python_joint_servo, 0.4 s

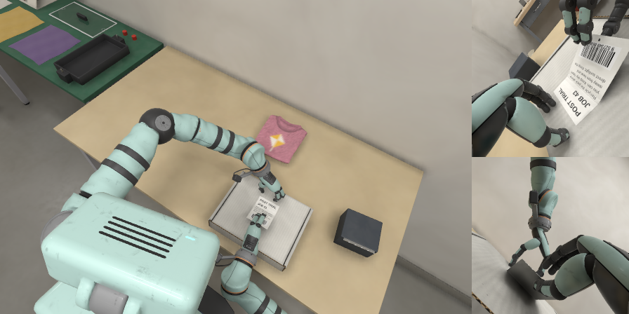R joints 31 32 -68 129 -30 -92 103, 426 -41 907, 82 10 -56, 55 11 82, 19, tips 14 23 104, 18 54 105, 3 55 105. L joints 107 34 -113 77 -38 34 110, 539 -16 877, 3 -1 -100, -5 100 -1, 38, tips 12 -15 104, 18 -66 105, 3 -65 105. Torso joints 220. Base. Camera 104 -119 1745, 48 27 -84, 56 -82 5
right.servo_j([0.538, 0.564, -1.183, 2.250, -0.526, -1.603, 1.790])
right.gripper.move(0.019)
right.move_thumb(0.014, 0.023, 0.104)
right.move_index(0.018, 0.054, 0.105)
right.move_middle(0.003, 0.055, 0.105)
left.servo_j([1.860, 0.595, -1.970, 1.350, -0.660, 0.590, 1.916])
left.gripper.move(0.038)
left.move_thumb(0.012, -0.015, 0.104)
left.move_index(0.018, -0.066, 0.105)
left.move_middle(0.003, -0.065, 0.105)
torso.move(0.220)
base.move(0.000, 0.000, 0.000)

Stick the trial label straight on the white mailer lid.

right.servo_j([0.552, 0.768, -1.130, 2.388, -0.444, -1.509, 1.813])
right.gripper.move(0.077)
right.move_thumb(0.010, -0.014, 0.100)
right.move_index(0.018, 0.082, 0.105)
right.move_middle(0.003, 0.081, 0.105)
left.servo_j([1.842, 0.595, -1.963, 1.342, -0.661, 0.586, 1.900])
left.gripper.move(0.043)
left.move_thumb(0.007, -0.009, 0.104)
left.move_index(0.018, -0.065, 0.105)
